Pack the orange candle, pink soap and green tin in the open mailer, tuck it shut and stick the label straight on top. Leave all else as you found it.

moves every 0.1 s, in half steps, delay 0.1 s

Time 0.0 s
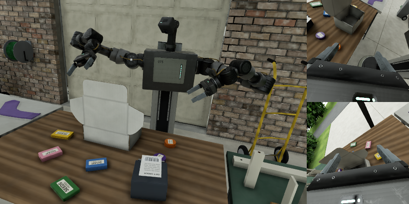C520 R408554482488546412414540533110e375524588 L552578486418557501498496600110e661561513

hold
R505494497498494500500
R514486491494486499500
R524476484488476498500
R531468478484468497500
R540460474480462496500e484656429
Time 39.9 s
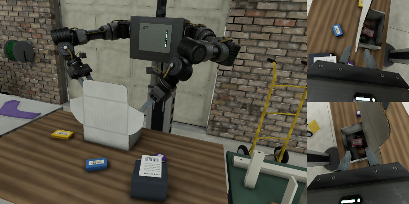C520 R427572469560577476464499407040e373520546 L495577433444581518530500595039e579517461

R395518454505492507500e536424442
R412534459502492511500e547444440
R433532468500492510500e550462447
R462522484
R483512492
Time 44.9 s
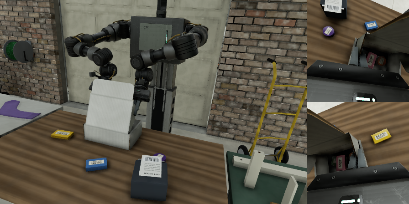C520 R430597473479576438407503535003e387529535 L482597457483576437403497523003e535515466

R503536513509496498500 L505536513508504500500e500498502
R501528506 L503528507
L502522502509502498500
hold
hold
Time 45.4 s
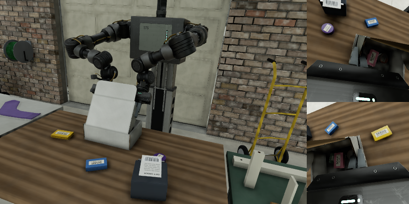C520 R431600475480575437406503534002e385532537 L483600459482575437403497525002e532514468

hold
L500514498509500498526
hold
hold
hold
L500500500504502501500
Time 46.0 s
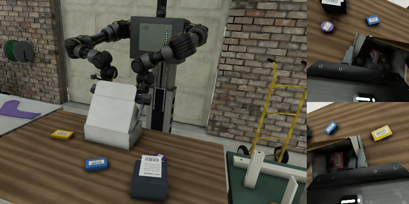C520 R430600475480576438406503534002e385532537 L483602459482577439403497525028e532514467

L506488520511502498500e496466499
L514472542519502496500e486428497
L524452562530500494500e490392498
Re500504502 L532440570538500496505e522394490
L539434541542498505500e583414474
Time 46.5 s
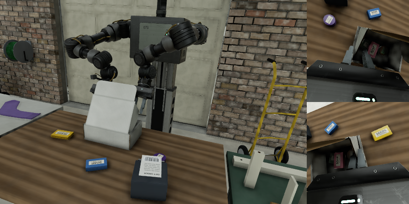C520 R430600475480576438406503534002e385531537 L486595468483585450403496525028e531504467

L542440505542494515509
L539440469538492522500
R500514498507500497500 L534448462537492526500
L525456466535492528500
L516466473535490530500
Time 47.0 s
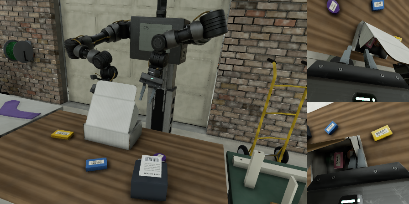C520 R431600475480576438406503534002e385532537 L495581467472593477404476516037e560490460

L508476483535490530500
L502484488535490530500
L497490495535492528500
L492494498533492527500
L490496500533492527500
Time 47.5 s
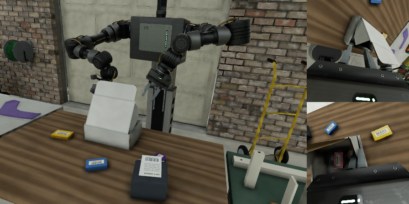C520 R431600475480576438406503534002e385532538 L496576465452588499412452499037e587496462

L489498502535490528500
L489496502535490530500e550538516
L489496502535490530497
L491494502533492529500
L492494500533492527500
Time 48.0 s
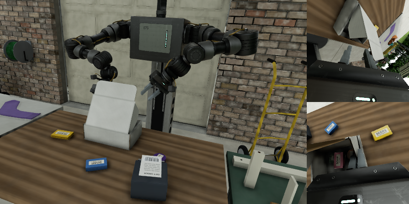C520 R431600475480576438406503534002e385532538 L494575466433572517426437478035e599505465

L492494500535490528500
L490494498535490528500
L492494498535490528500
L490492498533492529500
L492492498533490529500
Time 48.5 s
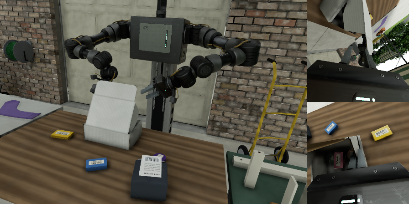C520 R431600475480576438406503534002e385532538 L492573466418549529443432454034e605516469

L492492498533490529497
L492492498535490528500
L493492496535492528500
L493492496535492528500
L493492494533490527500
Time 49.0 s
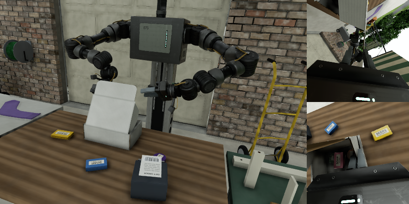C520 R431600475480576438406503534002e385532538 L491571466408521532462437432031e609529473

L495494497530492525500
L496494497523494519500
L497498495514496513500
hold
hold
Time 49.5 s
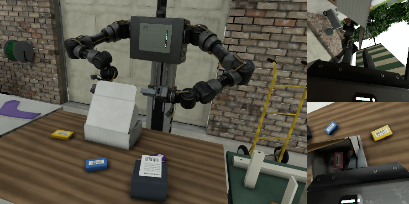C520 R431600475480576438406503534002e385532538 L490569466404500529476446420031e609539478

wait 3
L496502497
hold
hold
L499502496
hold
hold
L481498494507500497496
L463494492513500497489
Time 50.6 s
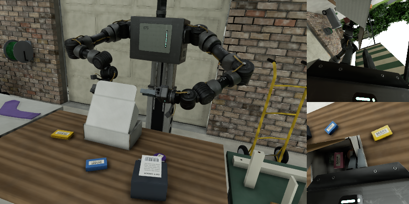C520 R431600475480576438406503534002e385532538 L490569465404500529476446420031e609540478

L450492496511500496500e461502482
L451498502
L464500505
L479502504500500500480
L490502500
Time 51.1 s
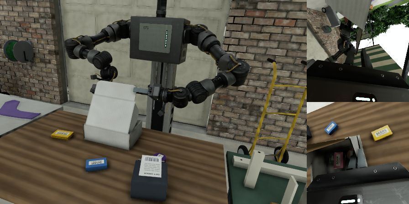C520 R431600475480576438406503534002e385532538 L481568466404500529475451417020e602541475

hold
hold
R498514500507498497526
hold
hold
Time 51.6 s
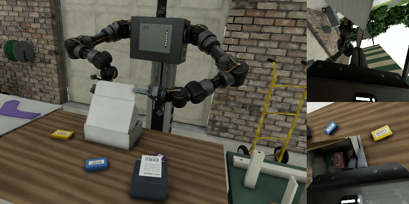C520 R431600475480576438406503534002e385532538 L480568466404500529475451417002e601541475

hold
R500502498
hold
R502498502
R505492517509500498500
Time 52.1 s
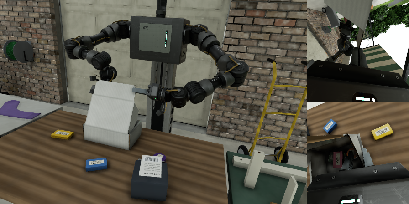C520 R430602475481577440406503533028e385532538 L479568466404500529475451417002e601541475

R511482535520498494500e507462477
R517468557531498490500e507426465
R516462571537498489503e503400464
R510454571537492489500e490394481 L504506503493500503500
R500454561535484491505e473398501 L505510507483500505500
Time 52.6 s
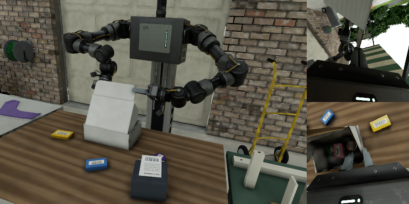C520 R433597484487587452406503533029e386522533 L479568466404500529475451417002e601541475

R481462531522474492500e458416526 L507514514472500508500
R465470501509464496504e450436545 L509518518463500511500
R455476479496458497500e441466559 L508522520461500512500
R455478470492458498504e442486566 L509522518459500512500e503502505
R455480470492458498500 L509524518459500512500e501498504
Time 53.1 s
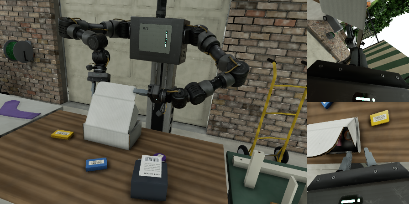C520 R430589491498593464401504515038e377504539 L480570469404500529478435428002e602542475

R454476468492458498504 L507520514456500513500
R454484474492458498500 L505524517456500513500
R460480475490458500505 L505522517456500513500
R468482477488458500500 L505522515458500514500
R478484479490458500506 L505524513458500514500
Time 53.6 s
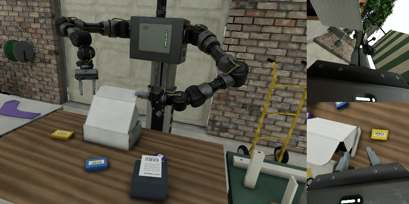C520 R418584483513590459403505478051e367503552 L482575473404500529486411456002e603542476

R490490488490458498500 L504524511458500514500
R502492492490458498506 L504524511459500512500
R513498499490458500500 L504526509459500512500
R522500502492458500507 L502524509458500514500
R529502506492458500500 L503526507456500513500
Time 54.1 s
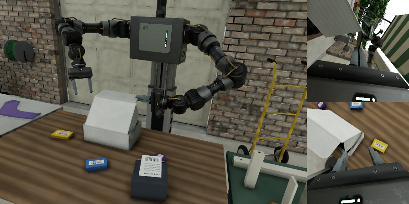C520 R416581480528587459416502446063e363504558 L483581476404500529496401487002e602544477

R533504509492458498506 L501526504456500513500
R537504510490458498500 L501526504458500514500
R537506510492458498507 L501526504459500512500
R543506509492458500500e510500480 L502524502459500512500
R552506505492458498500e516498473 L500524500459500512500e484504497
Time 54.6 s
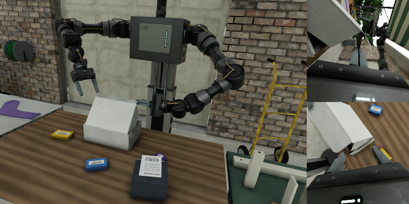C520 R424582482542584465439498421083e364506557 L483587477404500529506402521002e600546477

R575510495492462498500 L500524500458500514500e482504496
R597514483494468499500 L500522498458500514500
R614522474498476500500 L500524498458500514500
R619520467498482500500 L499522496459500512500
R615520469498488500500 L499518496465500511500
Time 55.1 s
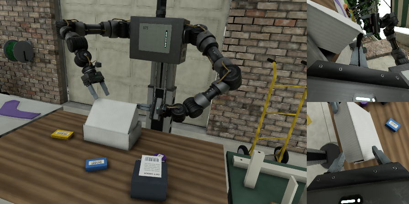C520 R442585480551582474464494407083e372508545 L483592477404500529515416552002e597547477

R604522472498490500496 L499514496474500509500
R578524479498494500500 L500506498485500505500
R550526486498496500493
R528522492496500499500 L500500502498500502500
R515516495
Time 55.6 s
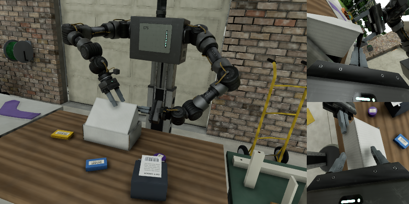C520 R463591474553582478471493405076e385513532 L483595476404500529520427566002e595548477

R506510499 L500500502
R502504500
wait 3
L500498500
L500496502
hold
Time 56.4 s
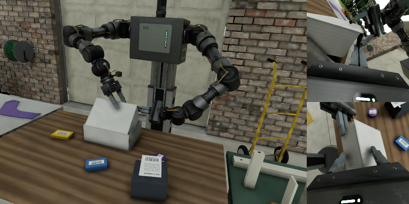C520 R465593473553581476471491405076e386515531 L483595476404500529520428566002e595549477

hold
hold
R498502498500498500500
R497502493 L500496500498502502512
hold
hold
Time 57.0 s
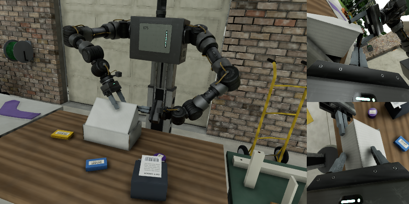C520 R465593473553581476471491405076e387515531 L483595477404500529519427566002e595548477

L502502502
L504502499
L526502491
L548504475501498496497
L548510447501494484500
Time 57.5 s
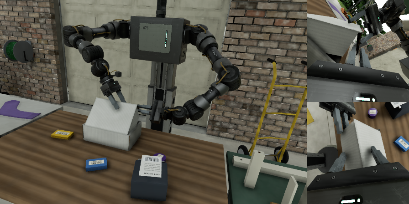C520 R465593473553581477471491405076e387515531 L486595476404500529520428567014e596548477

L528518416502492472500
L503522398502490462500
L489526394501488457497
R498502498 L483524394501488455500
L483524396501488455495
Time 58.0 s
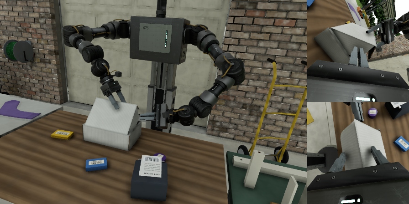C520 R465593473553581477471491405076e387515531 L490599456405524522497425566006e597539472

L482526400501486455500
L478528408501486455500
L470532420501486455500
L458534434501488457500
L444540454501488457500
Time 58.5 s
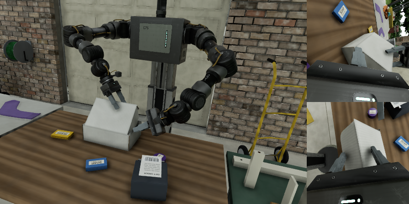C520 R465593473553581477471491405076e387515531 L484606434418555514464431563000e581529465

L433546470501488457500
L427550489501488457500
L428550503500488461500
L448540522499492473500
L470528535501496486500
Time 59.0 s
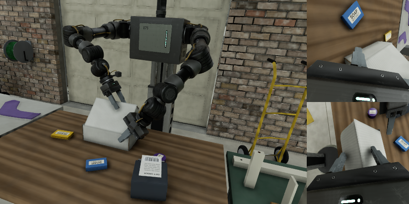C520 R465593472553581477471491405076e387515530 L469617430439579508439447558000e553527464

L488518536
L494512529e504496501
L498508518
hold
L498500502500500500500
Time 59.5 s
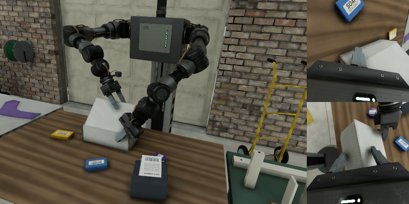C520 R465593472553581477471491405076e387515531 L466620436442581507436449558000e548527465

hold
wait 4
L500502500
hold
hold
hold
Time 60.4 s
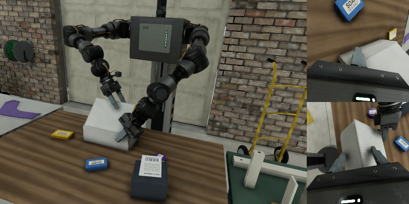C520 R465593472553581477471491405076e387515531 L466620436442581507436449558000e548527465

R499506496489500504497
R497512493480500508500
R497518493474502509494
R497522495474502507495
R498524498476500507500 L500500500
R498524498478500508500
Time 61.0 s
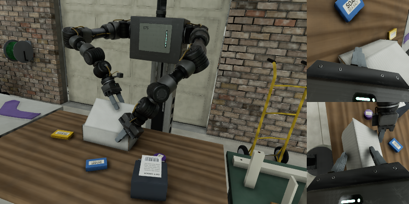C520 R465595472550580465472477407068e385518533 L466620436442581507436449558000e548527465

R500524498478500506500
R498526498480500506497e496526511
R500524500483500505500e498522510
R500524502489500504500
R501524506493502503497
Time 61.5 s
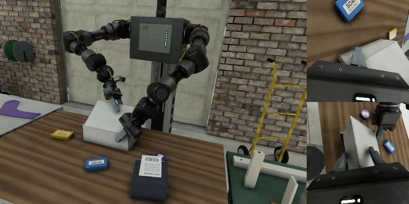C520 R465600471546576454474462411066e384523535 L466620436442581507436449558000e548527465

R503526507500500500494
R502524509513500497500
R502516509526500493508
R504512511537500491500
R505514513541500490515
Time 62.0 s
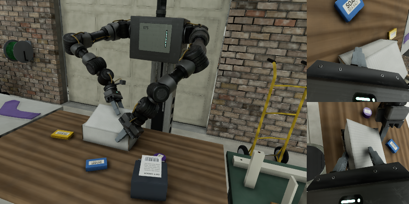C520 R465604473547577456473465410061e385526536 L466620436442581507436449558000e548527465

R507516516537500489500
R505520517528500492500
R503524515
R502528511
R503526507
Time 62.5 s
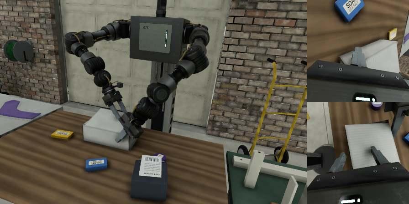C520 R466608476553581475471489405076e388525532 L466620436442581507436449558000e548527465

R501524504
R502518502
R502514502502500500500
R502510502
R502508502
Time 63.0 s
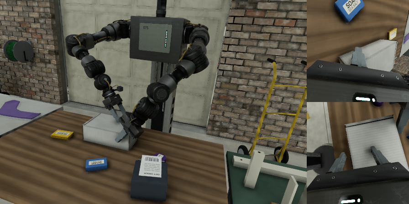C520 R466612477553581475471490405076e389528532 L466620436442581507436449558000e548527465

hold
hold
hold
R496478501502502498495 L513482486500498500500
R486456497502504498461 L526464471502496502510
R454448484501516494500 L539458461504486509509
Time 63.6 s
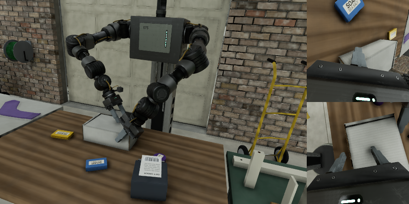C520 R466613477552582476471490405076e389528532 L466620436442581507436449558000e548527465

R422460474502528492460 L543470468509476516515
R397476466504538491460 L546484477512468521500
R389482463504540491460 L541490480514466521512
R389488465504540489473 L537494481514466521500
R391488465502538488500 L539496481514466523507
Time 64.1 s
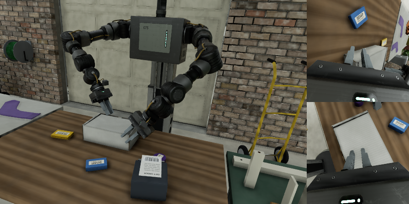C520 R449604471551579466451495413013e379523540 L476613429432573500434438541023e565526463

R408488471502532490500 L539494481512466523500
R429490477501526494500 L541494482512466523506
R460494486500516498500 L539494481512466521500
L541496482514466521505
L539494479514466523500
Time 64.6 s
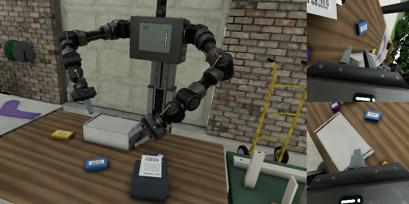C520 R429602465546577456431500428000e373523548 L485612424422561487438423516036e581534466

L541494480514466523505
L541494482512466523500
L541494480512466521503
L543494480512466523500
L543494478512466523500
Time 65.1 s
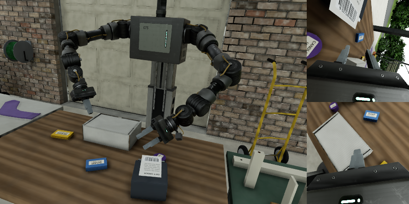C520 R429602465546577455431500428000e373523548 L494611420418549471451413491049e593541472

L542496482512466523500
L543494480512466521500e530520523
L543496480514466521500
L543494480514466521500
L542498482514466523500
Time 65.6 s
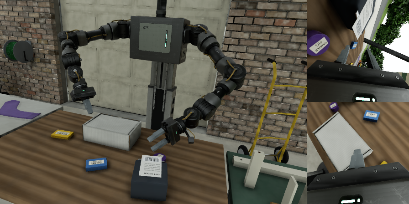C520 R429602465546577455431500428000e373523548 L504609415421539453472408471049e602546478

L543494480512466521500
L538496483509472518500
L529496488507478514500
L516500493504488509500
hold
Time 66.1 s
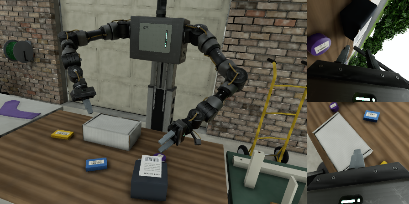C520 R429601465546577455431500428000e373523548 L513609411429532438495409459049e606551484

hold
hold
L481508484
L462516466
L453518460
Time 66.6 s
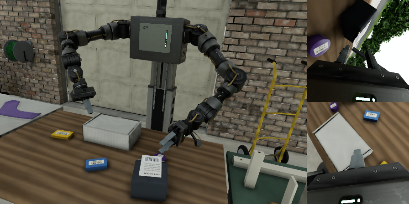C520 R429601465546577455431500428000e373523548 L512609409429531436498409458049e605552484

L460518465500498498460
L476512479500498498460
L488504489500498500460
L499500496500500500460
L498500500500500500471
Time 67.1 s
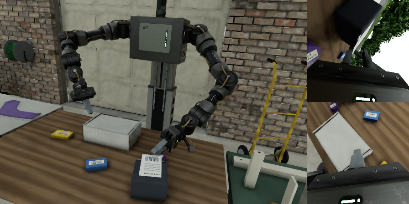C520 R429602465546577455431500428000e373523548 L505612403430532436498409458022e594555481

hold
hold
hold
hold
hold
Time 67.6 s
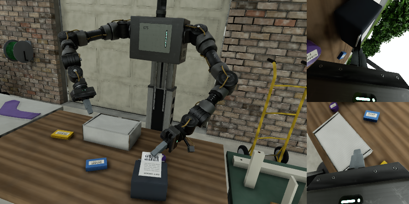C520 R429601465546577455431500428000e373523548 L506612403430532436498409458000e594555481

L500486500
L500470502
L500440510e535464487
L497418524e548454487
L490406541498502500500e551452490
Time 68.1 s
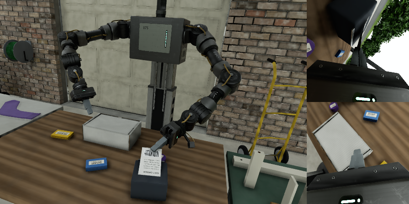C520 R429602465546577455431500428000e373523548 L505606403430532436498409458000e597553480

L473418560498504502500
L451448578498508502500
L437476587498510502500
L425496595496512501500
L425500595496510501500
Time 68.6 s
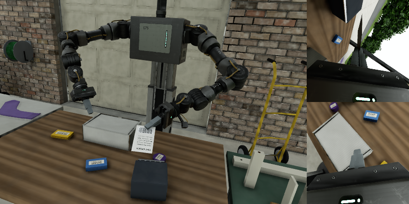C520 R429602465546577455431500428000e373523548 L496592419427530439496409459000e604547480

L423502594496510501500e464530505
L425502595496510501500
L425502595496510501500
L425502595496510501500
L425502595498510502500
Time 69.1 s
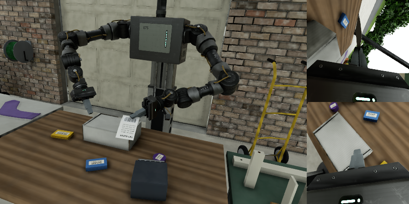C520 R429602465546577455431500428000e373523548 L479592442422528444494407463000e596555482

L425504595496512501500e444538513
L425502595496512501500
L428502591496510501500
L437502579498508500500
L451502561498506500500
